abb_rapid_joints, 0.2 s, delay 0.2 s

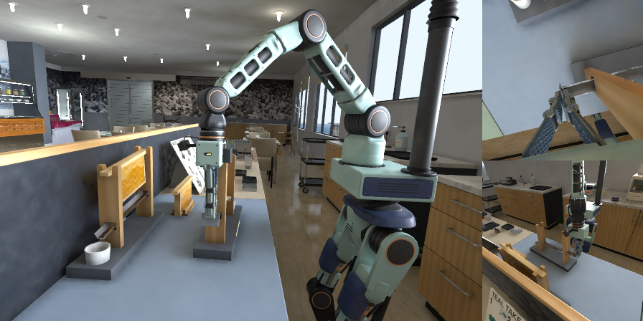R joints -21 42 8 91 -3 47 32, 514 258 160, -1 5 -100, -5 -100 -5, 3. Torso joints 431. Base. Camera 427 911 408, 2 -99 -17, -100 -3 4
MoveAbsJ [-20.5,41.8,8.4,91.3,-3.5,46.6,32.2], vmax, fine, tool0;
g_MoveTo 3.4;
Set_torso [431.2];
Set_base [0.0,0.0,0.0];

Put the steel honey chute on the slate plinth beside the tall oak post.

MoveAbsJ [-19.6,41.2,8.4,92.4,-3.5,46.1,31.5], vmax, fine, tool0;
g_MoveTo 0.2;
Set_base [-0.1,0.0,0.0];
